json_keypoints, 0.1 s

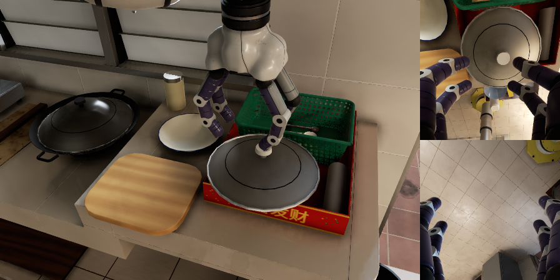R 448 -754 1238, 0 0 -100, 0 100 0, 202, tips 29 -117 235, 29 116 235, -29 116 235, -29 -116 235. L 754 677 1103, 4 3 -100, 69 -72 0, 90, tips 29 60 234, 29 -55 234, -29 -55 234, -29 55 234. Camera 502 117 1553, 23 75 -62, 95 -32 -4
{"right": {"points": [448.7, -753.6, 1358.5, 448.3, -864.7, 1238.7, 448.2, -643.0, 1238.3], "thumb": [29.5, -116.6, 234.7], "index": [29.5, 116.4, 234.7], "middle": [-29.5, 116.4, 234.7], "ring": [-29.5, -116.4, 234.7]}, "left": {"points": [749.7, 673.6, 1222.5, 792.2, 638.0, 1102.8, 716.4, 717.0, 1102.5], "thumb": [29.5, 60.2, 234.2], "index": [29.5, -54.9, 234.0], "middle": [-29.5, -54.9, 234.0], "ring": [-29.5, 55.1, 234.1]}}

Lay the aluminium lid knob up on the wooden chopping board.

{"right": {"points": [448.1, -753.4, 1359.0, 448.1, -864.1, 1238.9, 448.0, -642.4, 1239.2]}, "left": {"points": [752.6, 671.6, 1220.3, 801.9, 631.6, 1102.0, 718.6, 718.4, 1099.2], "thumb": [29.5, 63.3, 234.4], "index": [29.5, -63.1, 234.7], "middle": [-29.5, -63.1, 234.7], "ring": [-29.5, 62.9, 234.7]}}
